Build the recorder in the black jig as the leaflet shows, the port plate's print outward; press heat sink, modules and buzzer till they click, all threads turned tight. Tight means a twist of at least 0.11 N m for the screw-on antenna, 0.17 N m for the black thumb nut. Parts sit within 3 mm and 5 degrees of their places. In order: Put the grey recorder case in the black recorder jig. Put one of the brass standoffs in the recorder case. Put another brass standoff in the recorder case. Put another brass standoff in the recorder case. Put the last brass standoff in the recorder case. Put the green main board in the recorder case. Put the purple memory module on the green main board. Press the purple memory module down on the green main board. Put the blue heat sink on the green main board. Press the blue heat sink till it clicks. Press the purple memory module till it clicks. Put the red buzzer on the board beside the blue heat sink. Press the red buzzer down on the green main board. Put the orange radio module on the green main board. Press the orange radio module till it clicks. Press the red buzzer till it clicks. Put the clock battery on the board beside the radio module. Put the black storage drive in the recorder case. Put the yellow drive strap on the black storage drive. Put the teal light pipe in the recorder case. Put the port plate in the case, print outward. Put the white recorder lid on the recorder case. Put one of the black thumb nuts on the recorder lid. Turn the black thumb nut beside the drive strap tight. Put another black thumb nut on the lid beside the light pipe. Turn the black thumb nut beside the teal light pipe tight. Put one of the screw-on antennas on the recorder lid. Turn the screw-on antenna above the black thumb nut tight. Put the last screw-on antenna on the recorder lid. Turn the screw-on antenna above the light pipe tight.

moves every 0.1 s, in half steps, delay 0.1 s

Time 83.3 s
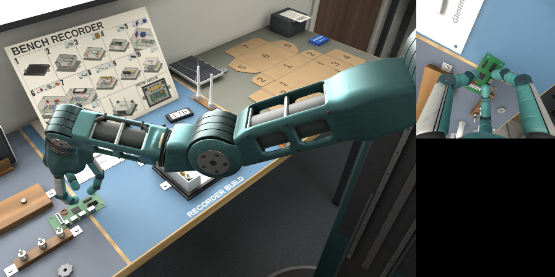C540 R427657390501600501568500426027t500478653i519511652m481511653e506598366

hold
hold
hold
hold
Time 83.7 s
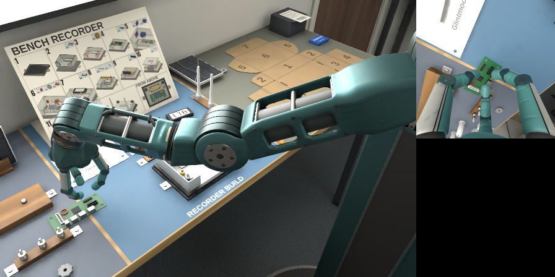C540 R429656392500600500568500426027t500478653i519511652m481511653e506598367

hold
hold
hold
hold
